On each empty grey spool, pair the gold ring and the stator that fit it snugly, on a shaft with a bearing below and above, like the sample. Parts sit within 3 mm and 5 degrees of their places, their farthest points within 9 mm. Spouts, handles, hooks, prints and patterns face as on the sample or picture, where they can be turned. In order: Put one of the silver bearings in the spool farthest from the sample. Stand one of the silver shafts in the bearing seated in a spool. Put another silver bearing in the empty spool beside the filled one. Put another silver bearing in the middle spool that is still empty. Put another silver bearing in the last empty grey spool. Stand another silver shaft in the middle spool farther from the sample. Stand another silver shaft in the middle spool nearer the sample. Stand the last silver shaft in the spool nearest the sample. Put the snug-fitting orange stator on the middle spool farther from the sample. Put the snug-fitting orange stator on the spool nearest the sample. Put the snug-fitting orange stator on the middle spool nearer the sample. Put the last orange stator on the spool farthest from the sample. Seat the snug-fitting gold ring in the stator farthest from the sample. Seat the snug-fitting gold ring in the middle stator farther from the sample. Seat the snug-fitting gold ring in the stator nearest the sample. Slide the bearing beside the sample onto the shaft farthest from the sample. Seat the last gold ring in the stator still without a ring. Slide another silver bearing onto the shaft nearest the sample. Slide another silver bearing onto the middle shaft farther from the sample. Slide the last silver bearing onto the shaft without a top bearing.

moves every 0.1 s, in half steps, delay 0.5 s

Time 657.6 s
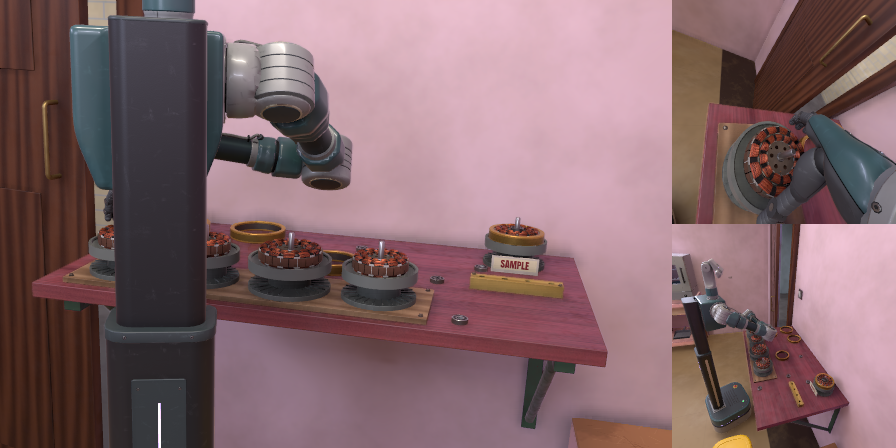C514 R398591606499600501432499573096t515473614i521621614m504622616r487622612l472617592e496556606

hold
hold
hold
hold
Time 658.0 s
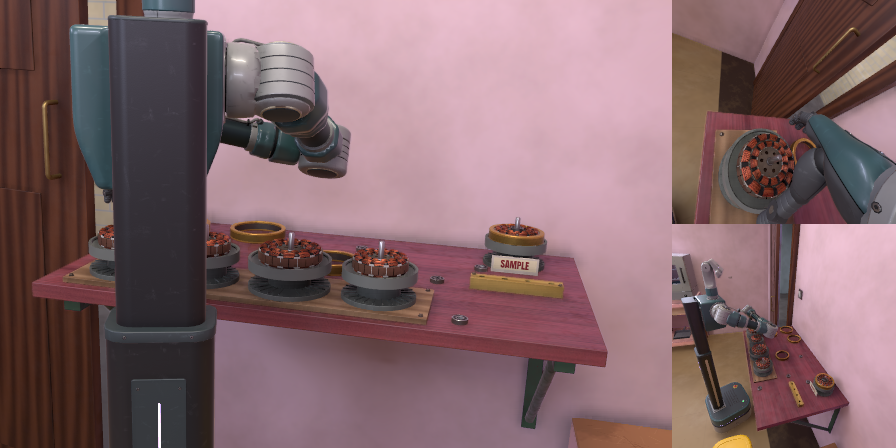C514 R398584606499600501432499573096t515472614i521621614m504622616r487622612l472617592e495552609

hold
R498502499
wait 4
Rt500503503i501496504m500498502r500491503l499500500
Rt502508506i502491507m501493505r500457504l501480512
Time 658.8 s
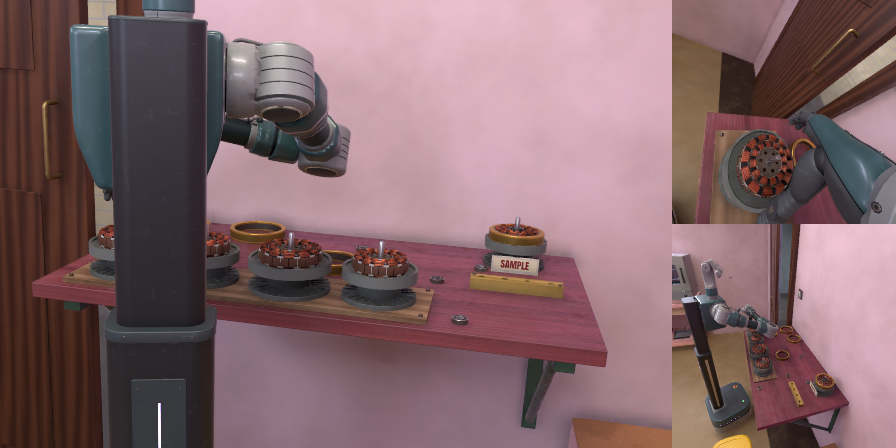C514 R398584606499600501432499573096t515472614i521621614m504622616r487622612l472617592e495552609

Rt501512508i503489508m502488508r502426480l504442509
Rt502512506i502488506m502487507r503432456l507426481
Ri501492504m501491505r504463452l506446458
Rt499504502r502491471l504479459
Rl501497483
Rr500500498l501500494
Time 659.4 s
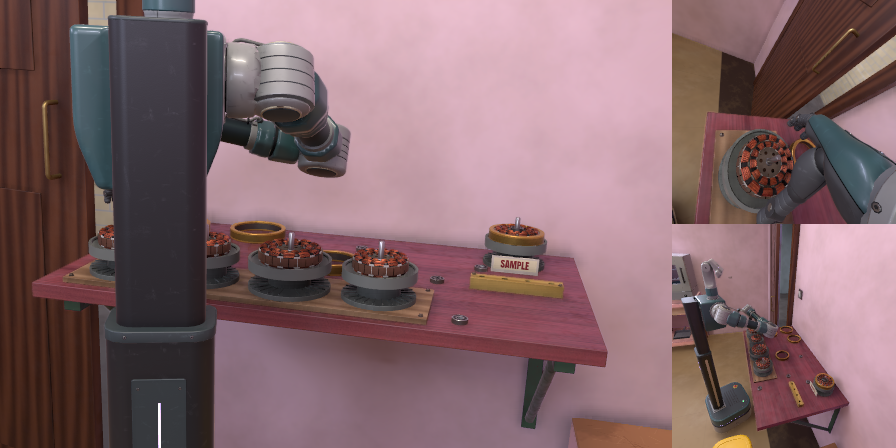C514 R398584606499600501432499573096t516479619i523614620m505615620r486577614l473593605e495552609

hold
R504494507500502500500
R515486525500504500500l500500498
R530488552500510500500t500507501i500495501m500494500l500500499
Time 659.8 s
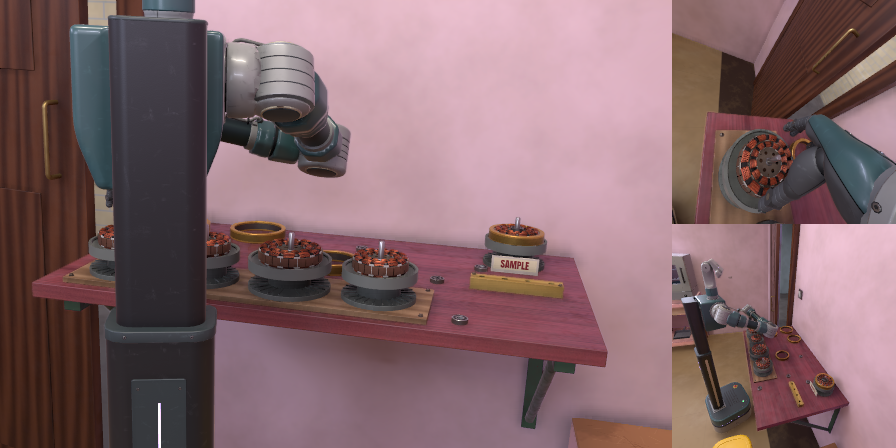C514 R398584606499600501432499573096t516487623i524606624m506607625r490540567l478539562e495552609

R543502578500514500500t500513501i500489501m500489500
R551516594500518500500t500515501i500486501m500488500
R554522600500518500500i500488500m500488500e554488486
R554524600500518500500i500489500m500488500e548488486
R554524600500518500500i500489500m500488500e538490488
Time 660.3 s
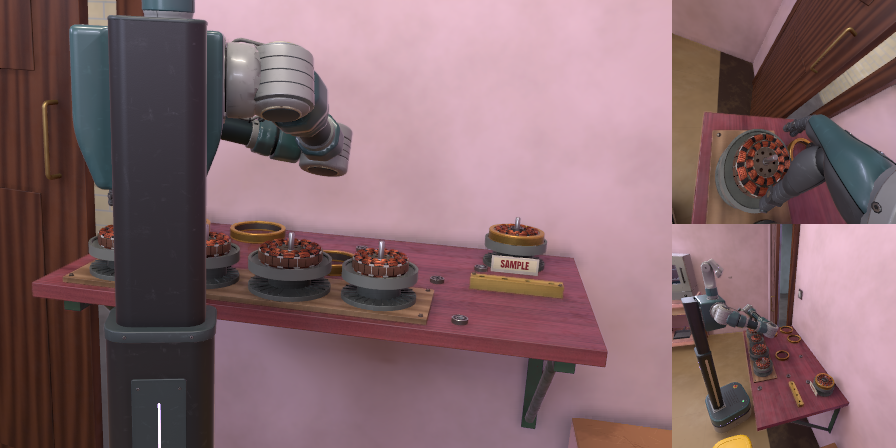C514 R400582609499600501433499574096t515487623i524606624m506606625r490540567l479539560e499550608

R554526600500520500500t499501498i500489500m500488500e530496488
R554524600502520500500t499507500i500488500m500488500e522498490
R556524599502520500500t500512500i500488500m500488500e517496494
R556526597500518500500t500511500i500489500m500489500
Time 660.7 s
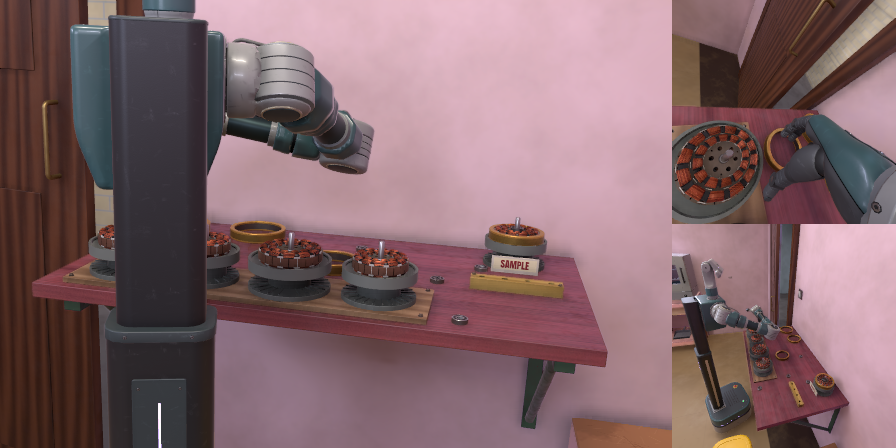C514 R411586629499600500443500582072t515504627i524590626m506591625r490540567l479539560e509548606

R554524600500518500500t500510500i500494500m500495500
R554522600502518500500t500511500i500497500m500496500
R554524598502520500500t500507500i500499500m500499500
R554524598502520500500t500507499i499495499m500494499r500500499l500500499
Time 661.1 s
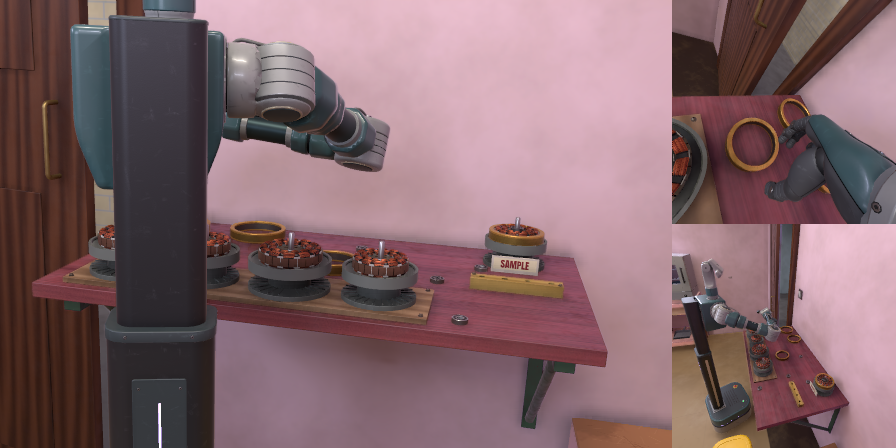C514 R422591650499600500454500589053t515508625i524575626m506576625r490540567l479539560e514547604

R552524596502518500500t500502500i500499500m500499500l501500500e472496513
R551522594502518500500t500504499i500499499m500498499e465492517
R546524583500516500500t501513497i500496499m500496498r500500498l500500498
R536526567500514500500t500502500i500501500m500501500r500500501l499500500
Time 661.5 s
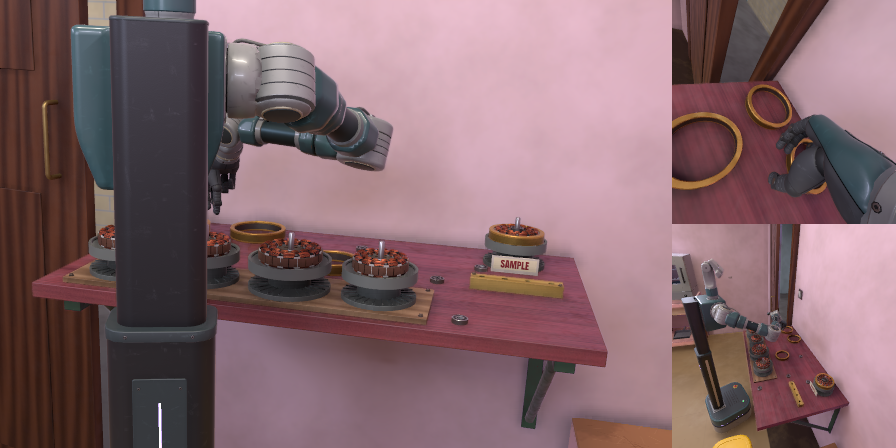C514 R434596671499600500466500594031t515521625i524567626m506568626r490540567l479539560e513547604

R525524547502510500500r500500501l500500501
R513520528i500504501r500500501
R507512511502502500500l501500500
R500504502
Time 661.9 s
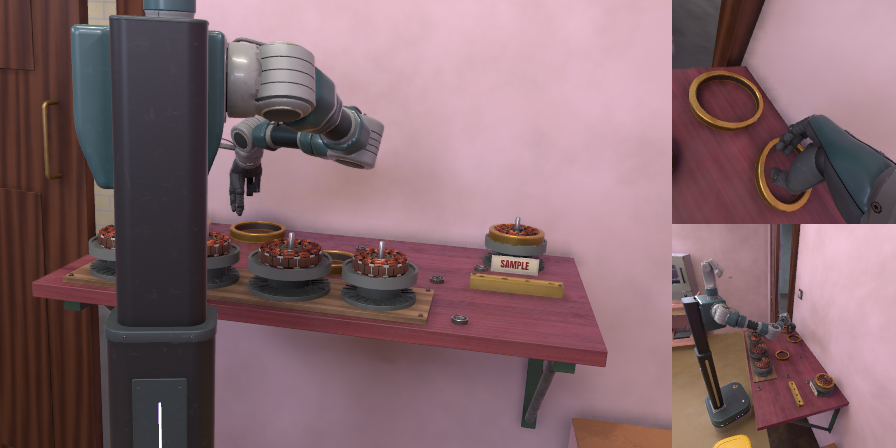C514 R445601692499600499479500598024t515526624i524565625m506565625r490540566l479539560e507546607

hold
hold
hold
hold
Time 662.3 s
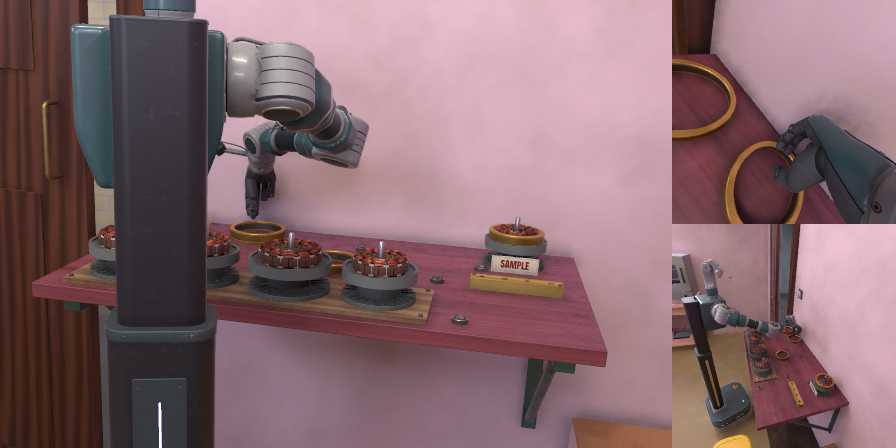C514 R450606701499600499485500599023t515528624i524566625m506566625r490540566l479539560e502547609

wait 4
R504498476
R510498452
R518498427
R520498416
R519502421e564502467
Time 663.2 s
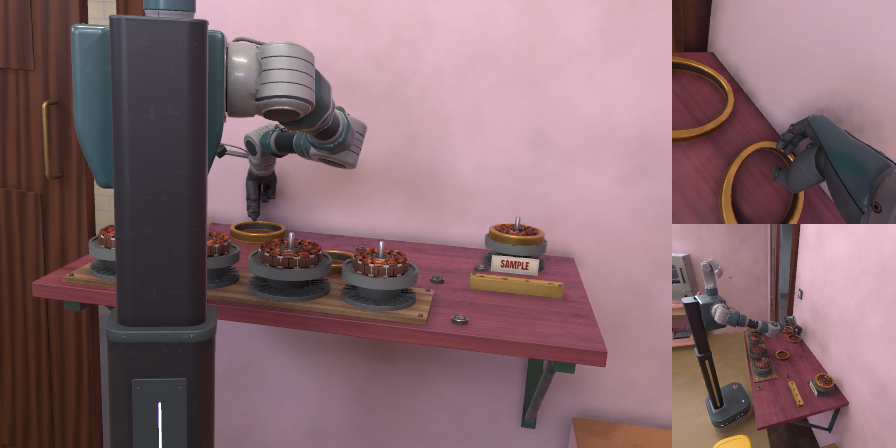C514 R450607701499600500485500599024t515528624i523567625m506566625r490540566l479539559e501547609

R514506434
R508508452
R505508470
R500518485
